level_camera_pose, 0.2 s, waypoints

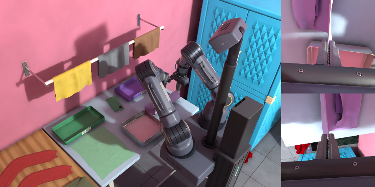R 279 1228 1501, -6 100 6, -67 -8 73, 2. L 129 1230 1360, -7 100 7, 67 9 -74, 2. Base. Camera 1351, 1 65 76, 100 -2 0
R570807625494600506433492573002 L532808590493600507567509426002 B500500500

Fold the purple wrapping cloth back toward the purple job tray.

R566805630496600505433494574003 L528806595496600505567507426004
